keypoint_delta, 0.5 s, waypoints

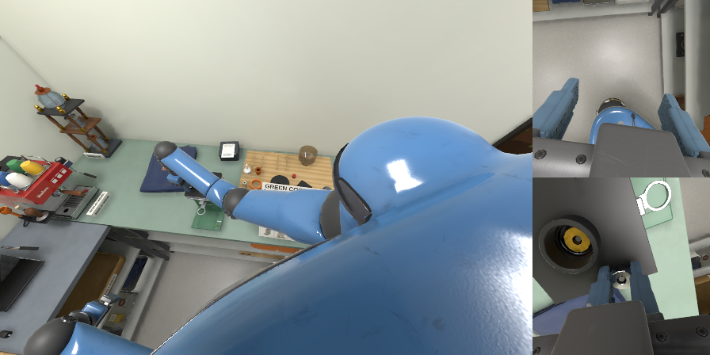R -347 678 427, 0 100 0, -29 0 -96, 22. L -518 709 -38, -32 94 12, 37 1 93, 94. Base. Head -38 55. Camera 1701, 0 82 57, 100 0 0

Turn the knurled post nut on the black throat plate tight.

R500500499504500515495500486 L500500500 B500500500
